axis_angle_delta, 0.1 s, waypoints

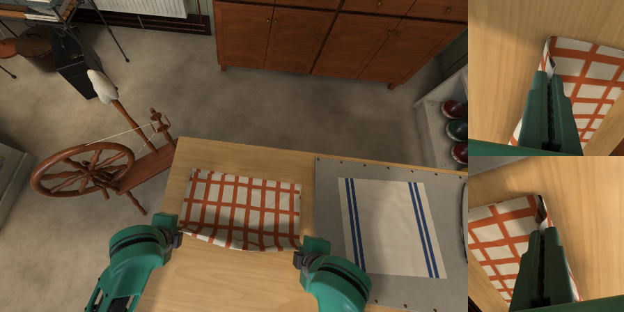R 257 -183 934, 20 0 -98, -98 0 -20, 2. L 258 178 934, 20 -1 -98, 98 0 20, 2. Base. Camera 255 8 1601, 36 5 -93, 15 -99 0

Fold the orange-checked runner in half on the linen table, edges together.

right position: 8.7 -0.1 1.1; rotation: 0.01 1.00 -0.01 19.6; gripper: 0.0
left position: 8.7 0.1 1.2; rotation: 0.02 1.00 -0.02 19.5; gripper: 0.0
base: 0.1 0.0 0.0
